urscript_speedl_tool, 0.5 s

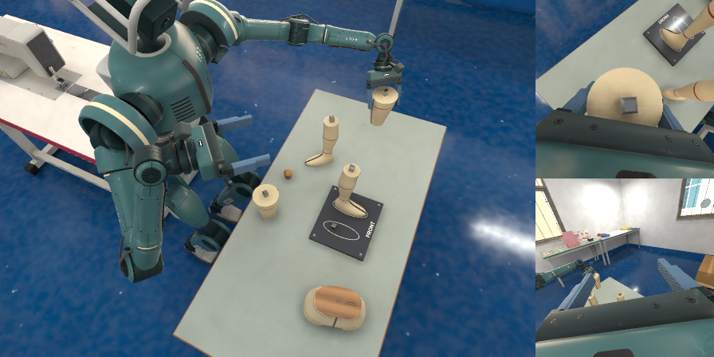R -60 546 444, 95 7 31, 32 -10 -94, 110. L 365 950 915, 8 84 -53, -99 0 -15, 90. Base. Camera 1175, -5 84 54, 100 6 0

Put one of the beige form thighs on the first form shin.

speedl(in_tool([0.032, 0.004, -0.002, 0.00, 0.00, 0.00]), a=5) # right
rq_move(0) # right
speedl(in_tool([0.018, 0.000, -0.029, 0.00, 0.00, 0.00]), a=5) # left
rq_move(67) # left
set_base([0.000, 0.000, 0.000])
